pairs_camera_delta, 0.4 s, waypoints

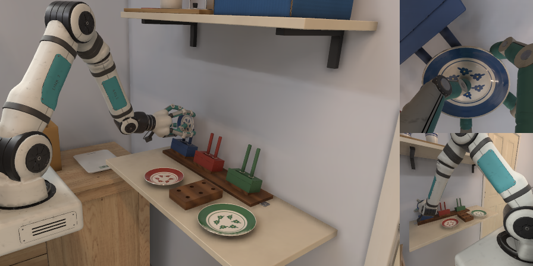R -59 -34 1365, 78 2 63, 19 -96 -21, 62, tips 0 -4 144, 56 -19 147, 34 46 147, -34 46 147, -56 -19 147. Base. Camera 534, 4 -95 -32

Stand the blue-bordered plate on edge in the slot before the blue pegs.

position x=+1 y=+3 z=+0 rotation rx=-0.3 ry=+0.7 rz=-0.5 grip=-14 thumb thumb_x=+0 thumb_y=-3 thumb_z=+2 index index_x=-6 index_y=+2 index_z=-1 middle middle_x=-3 middle_y=-4 middle_z=-1 ring ring_x=+4 ring_y=-4 ring_z=+0 little little_x=+5 little_y=+3 little_z=-1
